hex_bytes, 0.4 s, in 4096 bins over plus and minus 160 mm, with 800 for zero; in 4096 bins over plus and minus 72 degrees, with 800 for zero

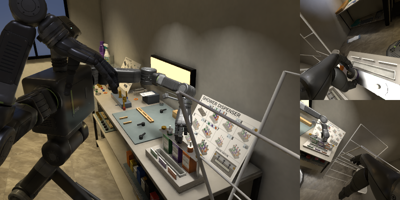R -158 188 550, 0 100 0, 97 0 24, 96, tips 15 -12 123, 21 106 124, 4 106 125, -13 107 122, -28 104 102. L 130 568 934, 0 100 1, 25 -1 97, 41, tips 15 -19 124, 24 -75 125, 6 -75 125, -10 -40 63, -21 -39 59. Base. Camera 736, -1 37 93, 100 2 0

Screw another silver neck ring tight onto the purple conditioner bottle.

7FA7FC8028008008000008008008008008008008008008008008008008008008008068047FE7F980445191B80080080080080080080080080080180181D800800800800800800
